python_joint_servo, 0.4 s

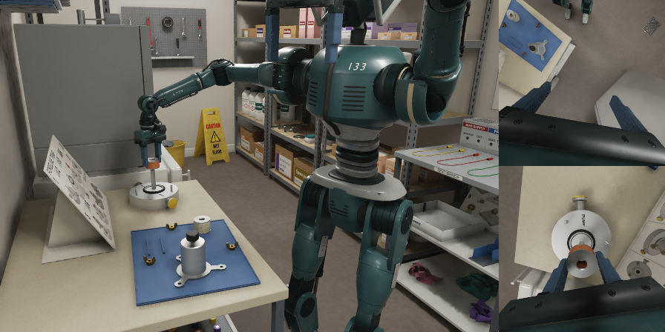R joints 94 94 -114 79 -85 70 -117, 318 -632 155, 1 1 -100, 98 19 2, 51. L joints 139 18 -128 55 -43 103 -153, 520 190 564, 0 0 -100, 0 100 0, 110. Torso joints 495. Base. Camera 1070 621 594, -67 -67 -31, -71 71 0
right.servo_j([1.643, 1.639, -1.990, 1.378, -1.489, 1.219, -2.037])
right.gripper.move(0.051)
left.servo_j([2.426, 0.309, -2.235, 0.960, -0.743, 1.800, -2.672])
left.gripper.move(0.110)
torso.move(0.495)
base.move(0.000, 0.000, 0.000)

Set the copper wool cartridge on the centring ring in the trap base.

right.servo_j([1.559, 1.581, -2.057, 1.327, -1.423, 1.079, -2.056])
right.gripper.move(0.039)
